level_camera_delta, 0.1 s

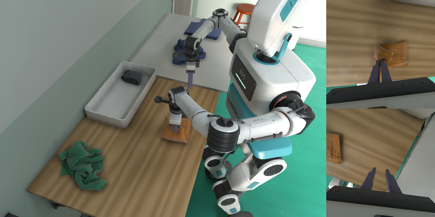R 182 918 1133, 7 100 -2, 11 1 99, 36. L 85 914 785, 3 99 16, 16 -16 97, 7. Base. Camera 1788, 2 70 71, 100 -3 0

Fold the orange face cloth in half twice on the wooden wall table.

R500500500500500500500 L491512459505502499498 B500500500
